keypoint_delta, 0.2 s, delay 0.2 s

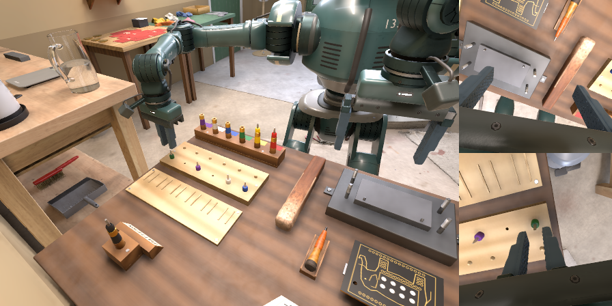R -190 390 561, 0 100 0, -82 0 57, 20. L 236 255 327, 0 100 0, -93 0 37, 110. Base. Camera 455, -3 61 79, 100 5 0

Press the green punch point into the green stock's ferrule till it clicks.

R500506500499500499499500499 L500500500
